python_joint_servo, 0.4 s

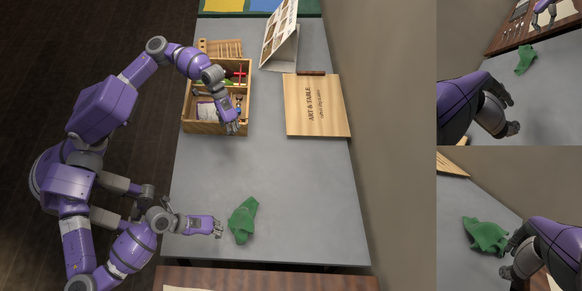R joints 98 70 -54 127 51 -67 51, 547 -235 103, 25 5 -97, 96 11 26, 27, tips 15 26 124, 21 68 125, 4 68 125, -12 68 122. L joints 153 52 -106 94 116 -59 -14, 569 166 165, -1 0 -100, -61 79 1, 31, tips 15 -25 124, 21 -69 125, 4 -72 125, -13 -71 122. Torso joints 291. Base. Camera 656 -617 1202, -9 56 -83, 99 9 -4
right.servo_j([1.715, 1.230, -0.943, 2.218, 0.897, -1.177, 0.884])
right.gripper.move(0.027)
right.move_thumb(0.015, 0.026, 0.124)
right.move_index(0.021, 0.068, 0.125)
right.move_middle(0.004, 0.068, 0.125)
right.move_ring(-0.012, 0.068, 0.122)
left.servo_j([2.663, 0.910, -1.858, 1.645, 2.018, -1.027, -0.249])
left.gripper.move(0.031)
left.move_thumb(0.015, -0.025, 0.124)
left.move_index(0.021, -0.069, 0.125)
left.move_middle(0.004, -0.072, 0.125)
left.move_ring(-0.013, -0.071, 0.122)
torso.move(0.291)
base.move(0.000, 0.000, 0.000)

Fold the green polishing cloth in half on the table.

right.servo_j([1.584, 1.282, -0.963, 2.275, 0.662, -0.956, 0.976])
right.gripper.move(0.017)
right.move_thumb(0.016, 0.036, 0.122)
right.move_index(0.021, 0.063, 0.124)
right.move_middle(0.004, 0.064, 0.124)
right.move_ring(-0.012, 0.067, 0.122)
left.servo_j([2.639, 0.759, -1.876, 1.652, 1.766, -0.932, 0.223])
left.gripper.move(0.025)
left.move_index(0.021, -0.070, 0.125)
left.move_middle(0.004, -0.069, 0.125)
